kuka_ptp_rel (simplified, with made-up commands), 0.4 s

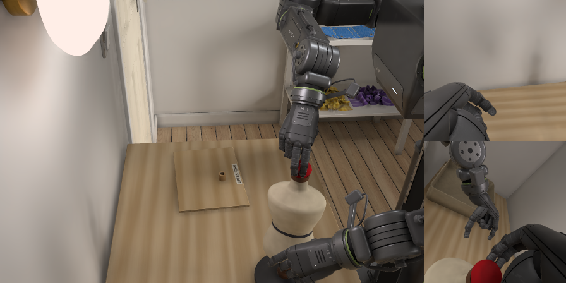R joints 100 -18 -90 73 82 -56 31, 397 304 347, 0 1 -100, 40 92 1, 30, tips 12 17 104, 20 59 105, 5 60 106, -8 36 47, -18 35 43. L joints 56 103 -80 109 122 -19 9, 432 438 238, 17 -55 -82, -96 -29 -1, 40, tips 13 -3 105, 13 -76 106, 6 -37 62, -8 -34 55, -18 -33 50. Torso joints 793. Base. Camera 594 969 880, -3 -81 -58, -100 4 0

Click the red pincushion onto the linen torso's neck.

R: PTP_REL {A1 -0.50, A2 -0.16, A3 -0.42, A4 -0.16, A5 -0.38, A6 0.36, A7 0.08}
R: GRIP(15.0)
L: PTP_REL {A1 0.03, A2 -0.11, A3 0.04, A4 -0.17, A5 0.03, A6 -0.12, A7 -0.02}
L: GRIP(40.7)
